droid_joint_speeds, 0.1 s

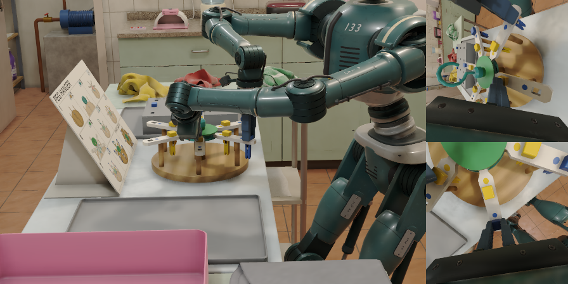R joints 94 22 -98 113 -90 83 -40, 365 -34 111, 2 -2 -100, -76 -65 -1, 17. L joints 78 10 -82 55 -54 79 7, 496 -68 128, -40 -65 -64, 33 55 -76, 0. Torso joints 385. Base. Camera 1038 1613 697, -31 -89 -32, -94 34 -3

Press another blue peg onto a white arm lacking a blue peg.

[0.05, 0.01, 0.05, 0.02, 0.07, 0.05, 0.01, 1.00, 0.05, 0.00, 0.01, 0.02, 0.01, 0.02, 0.05, 1.00, -0.001, 0.000, 0.000, 0.00]
